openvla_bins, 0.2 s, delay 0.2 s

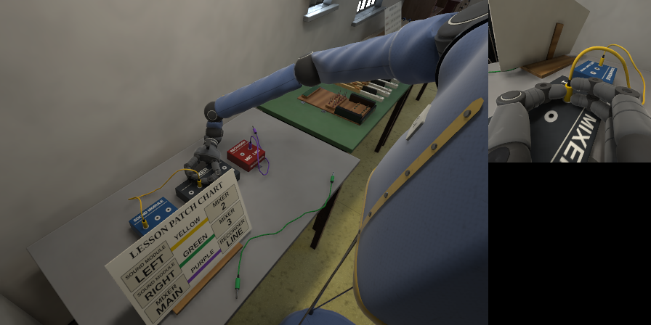R -174 77 1092, -17 79 -58, -98 -17 5, 6, tips 0 -17 159, 15 11 158, -15 13 160. Base. Camera 1665, 4 -73 -69

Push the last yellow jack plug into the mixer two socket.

130 123 128 128 128 128 48 128 128 128 128 128 128 128 128 128 128 128 128
